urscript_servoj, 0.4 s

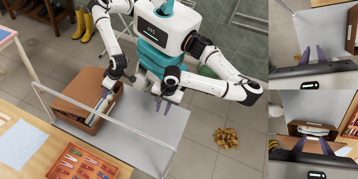R joints 117 -8 -117 74 -64 84 -38, 464 18 210, 9 -26 -96, 94 33 0, 60. L joints 106 70 -93 126 -78 96 -104, 348 287 222, 0 0 -100, 34 -94 0, 30. Torso joints 386. Base. Camera 829 547 1066, -44 -42 -79, -72 69 4
servoj([2.0500, -0.1416, -2.0370, 1.2978, -1.1161, 1.4667, -0.6552]) # right
rq_move(136) # right
servoj([1.8436, 1.2255, -1.6186, 2.2059, -1.3664, 1.6820, -1.8065]) # left
rq_move(196) # left
set_torso([0.386])
set_base([0.000, 0.000, 0.0000])

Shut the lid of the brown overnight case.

servoj([1.9679, -0.1858, -2.0766, 1.2937, -1.1663, 1.3920, -0.6028]) # right
rq_move(147) # right
servoj([1.8397, 1.2818, -1.6124, 2.2009, -1.3777, 1.7022, -1.8664]) # left
set_base([0.000, 0.000, 0.0003])
